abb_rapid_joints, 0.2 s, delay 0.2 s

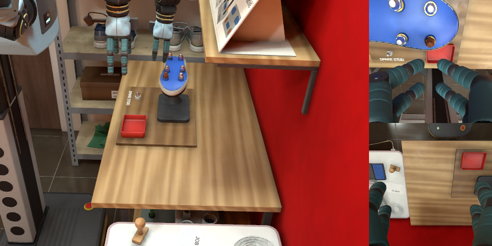R joints -18 137 32 128 -50 68 141, 359 -200 418, 0 0 -100, 0 100 0, 112, tips 19 -66 131, 19 66 131, -19 66 131, -19 -66 131. L joints 89 26 -92 90 -85 91 -26, 465 70 303, -11 0 -99, -1 -100 0, 15, tips 19 16 130, 19 -15 129, -19 -15 129, -19 16 129. Torso joints 813. Base. Camera 496 -1264 940, 4 82 -57, 100 -2 5
T_ROB_R: MoveAbsJ [-18.0,136.9,32.0,128.3,-50.3,68.4,141.4], vmax, fine, tool0;
T_ROB_R: g_MoveTo 111.7;
T_ROB_R: Set_thumb [18.6,-65.8,131.2];
T_ROB_R: Set_index [18.6,65.7,131.2];
T_ROB_R: Set_middle [-18.6,65.7,131.2];
T_ROB_R: Set_ring [-18.6,-65.7,131.2];
T_ROB_L: MoveAbsJ [88.9,25.9,-91.9,90.0,-85.3,90.6,-26.3], vmax, fine, tool0;
T_ROB_L: g_MoveTo 15.3;
T_ROB_L: Set_thumb [18.6,16.0,129.7];
T_ROB_L: Set_index [18.6,-15.5,129.0];
T_ROB_L: Set_middle [-18.6,-15.5,129.0];
T_ROB_L: Set_ring [-18.6,15.5,129.0];
Set_torso [813.4];
Set_base [0.0,0.0,0.0];

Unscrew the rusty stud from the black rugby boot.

T_ROB_L: MoveAbsJ [87.6,22.7,-92.3,82.9,-85.1,90.8,-30.7], vmax, fine, tool0;
T_ROB_L: g_MoveTo 25.4;
T_ROB_L: Set_thumb [18.6,20.4,131.4];
T_ROB_L: Set_index [18.6,-20.7,131.5];
T_ROB_L: Set_middle [-18.6,-20.7,131.5];
T_ROB_L: Set_ring [-18.6,20.8,131.5];
Set_base [-0.1,0.0,0.0];
